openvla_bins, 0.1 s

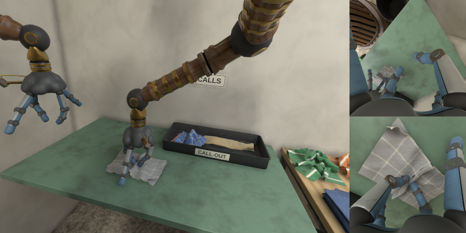R -154 200 745, -6 93 36, -95 -17 27, 2, tips 0 -5 178, 126 0 173, 0 17 178, -116 0 177. L -472 9 668, -6 93 36, -97 -13 19, 40, tips 0 30 179, 146 0 158, 0 -29 179, -146 0 157. Base. Camera 485, 6 -93 -36

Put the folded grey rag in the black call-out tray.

128 125 127 128 128 128 0 128 128 128 128 128 128 128 128 128 128 128 128 128 128 128 128 128 128 52 128 128 128 128 128 128 128 128 128 128 128 128 128 128 128
